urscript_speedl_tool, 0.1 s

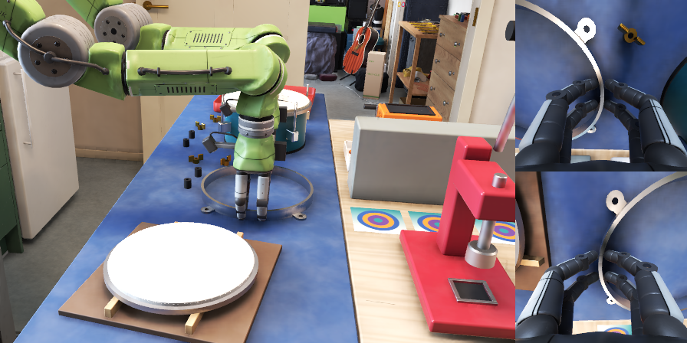R 9 440 834, 0 100 0, 8 0 100, 8, tips 19 -12 146, 18 13 146, -18 13 146, -18 -11 145. L 26 441 1047, 0 100 0, 7 0 100, 9, tips 19 12 146, 18 -12 147, -18 -12 146, -18 12 146. Base. Camera 459, 2 40 92, 100 -4 0

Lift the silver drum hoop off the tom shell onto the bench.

speedl(in_tool([0.000, 0.000, 0.000, 0.00, 0.00, 0.00]), a=5) # right
rq_move(209) # right
set_thumb([0.000, 0.000, 0.000]) # right
set_index([0.000, -0.009, 0.003]) # right
set_middle([0.000, 0.000, 0.000]) # right
set_ring([0.000, 0.000, 0.000]) # right
speedl(in_tool([0.000, 0.000, 0.000, 0.00, 0.00, 0.00]), a=5) # left
rq_move(207) # left
set_thumb([0.000, -0.010, -0.002]) # left
set_index([0.000, 0.000, 0.000]) # left
set_middle([0.000, 0.000, 0.000]) # left
set_ring([0.000, -0.009, 0.001]) # left
set_base([0.000, 0.000, 0.00])
